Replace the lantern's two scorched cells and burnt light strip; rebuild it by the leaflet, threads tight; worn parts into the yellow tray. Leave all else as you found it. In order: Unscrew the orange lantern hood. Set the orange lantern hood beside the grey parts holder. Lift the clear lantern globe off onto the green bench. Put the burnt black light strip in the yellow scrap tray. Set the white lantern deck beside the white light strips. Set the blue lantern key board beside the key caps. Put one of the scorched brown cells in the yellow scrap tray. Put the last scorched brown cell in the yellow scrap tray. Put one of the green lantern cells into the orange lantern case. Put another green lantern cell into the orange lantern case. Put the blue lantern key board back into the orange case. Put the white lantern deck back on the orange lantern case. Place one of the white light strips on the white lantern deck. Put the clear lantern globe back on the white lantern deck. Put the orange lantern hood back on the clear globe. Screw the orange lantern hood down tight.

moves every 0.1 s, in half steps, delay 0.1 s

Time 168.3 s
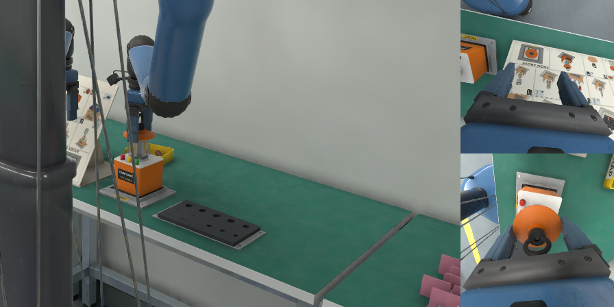C520 R452653685500600500528500596083e475602608 L396648703500600500418500557080e396612626

R500500500502522500500
R500500500502530498500
R500500500502542498500
R500500500502548500500
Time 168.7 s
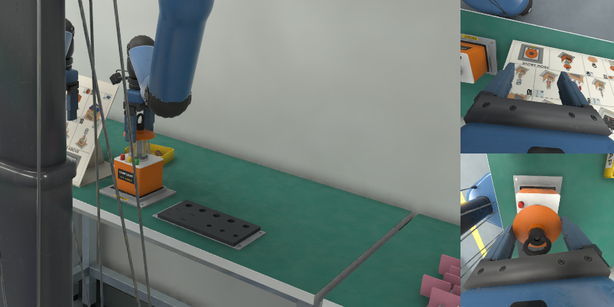C520 R452653685500600500542500591083e475602608 L396648703500600500418500557080e396612626

R500500500502548500500
R502500500502550498500
R502500500502548498500
R502500500502536500500
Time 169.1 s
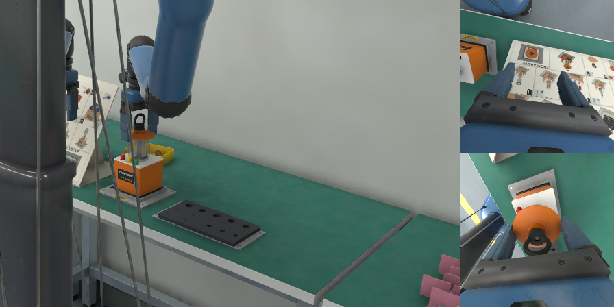C520 R452653685500600500569500572083e475602608 L396648703500600500418500557080e396612626

R500500500500526500500
R502500500500522498500
R502500500500520498500
R502500500500520498500
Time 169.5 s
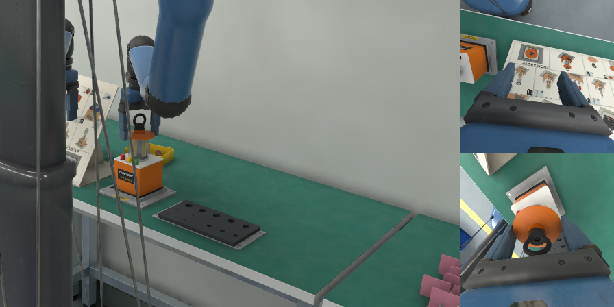C520 R452653685499600501581500558083e475602608 L396648703500600500418500557080e396612626

R502500500500520498500
hold
hold
R502500500500508498511
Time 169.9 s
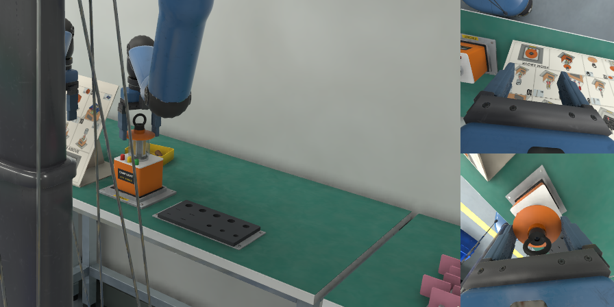C520 R452653685499600500586500551083e475602608 L396648703500600500418500557080e396612626

hold
hold
hold
hold
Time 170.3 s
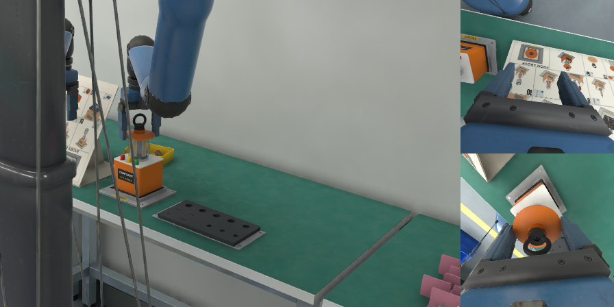C520 R452653685500600500587500549083e475602608 L396648703500600500418500557080e396612626

R500498500502502500500
R498494500
R498474500500500500500
R498450500
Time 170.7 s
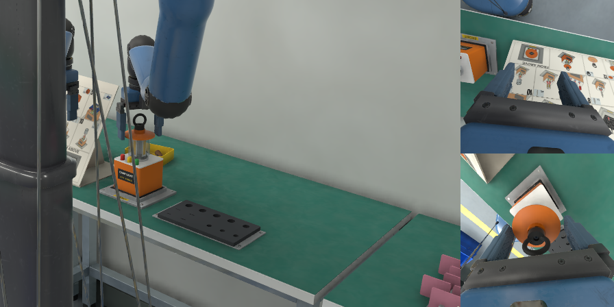C520 R452653685500600501588500548094e475603608 L396648703500600500418500557080e396612626

R500428500
R502418498
R513432493506492501500
R526456483512482501500
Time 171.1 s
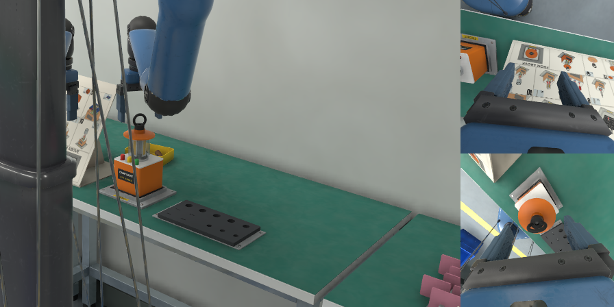C520 R452639685500600501588500548094e475601610 L396648703500600500418500557080e396612626

R548482468510470501500
R566500456508458499500
R577510447507450495500
R581512445505448493500
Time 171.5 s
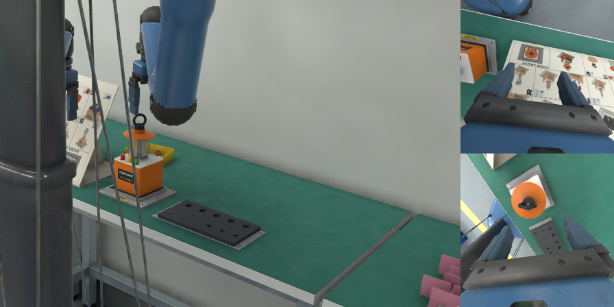C520 R462633678498600509575496566094e479606601 L396648703500600500418500557080e396612626

R581516443503446492500
R581518443499446492500
R579522445497448492500
R577524445495450491500
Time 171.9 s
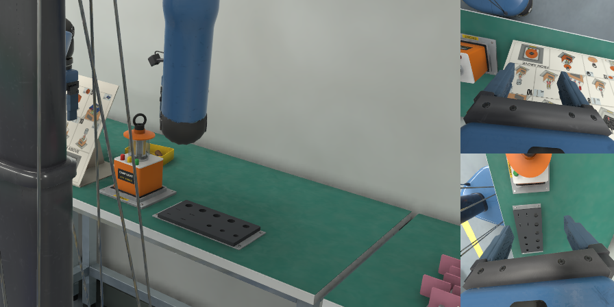C520 R480636666499599511543491590094e485610586 L396648703500600500418500557080e396612626

R564520453495456493500
R548514466495468495500
R526508483497482496500
hold
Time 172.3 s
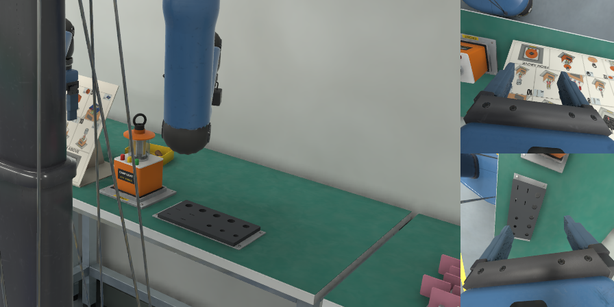C520 R494641656500600508511492599094e487611577 L396648703500600500418500557080e396612626

hold
hold
hold
hold
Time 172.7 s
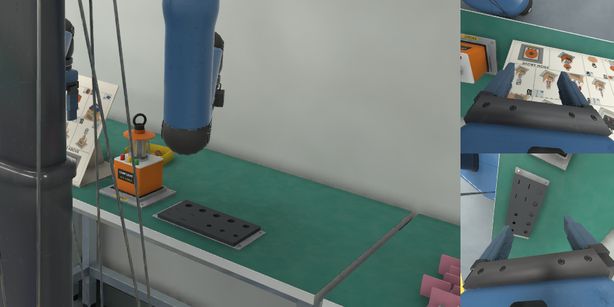C520 R495641655501600507508493599094e487611577 L396648703500600500418500557080e396612626

hold
hold
hold
hold
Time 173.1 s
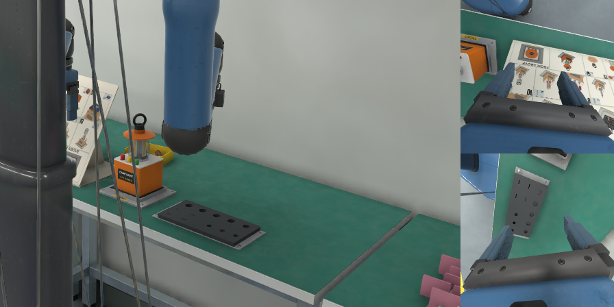C520 R495641655501600507509493599094e487611577 L396648703500600500418500557080e396612626

hold
hold
hold
hold
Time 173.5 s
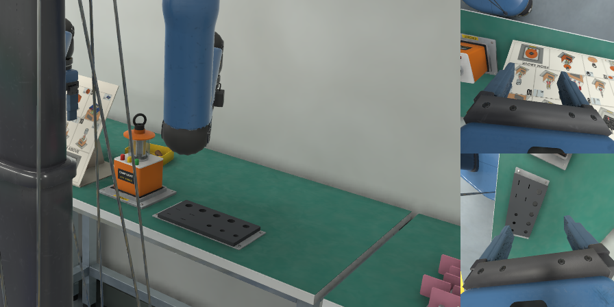C520 R495641655501600507509493599094e487611577 L396648703500600500418500557080e396612626

hold
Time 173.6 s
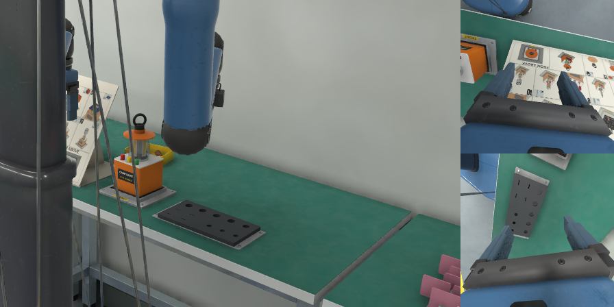C520 R495641655501600507509493599094e487611577 L396648703500600500418500557080e396612626

hold
hold
hold
R500500498
done
